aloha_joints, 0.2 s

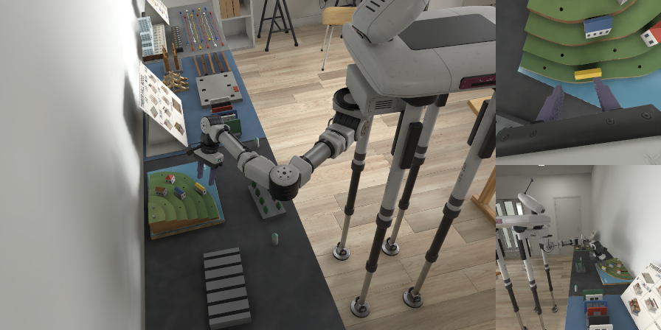R joints -46 88 85 107 -69 -100 -101, 778 -7 94, 25 24 -94, 68 -73 0, 52. Torso joints 600. Base. Camera 637 1021 1084, -2 -74 -68, -99 10 -8
[-0.802, 1.528, 1.481, 1.863, -1.203, -1.752, -1.761, 0.47, 0.600, 0.000, 0.000, 0.000]

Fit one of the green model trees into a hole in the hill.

[-0.858, 1.517, 1.462, 2.022, -1.235, -1.870, -1.994, 0.36, 0.599, 0.000, 0.000, 0.000]
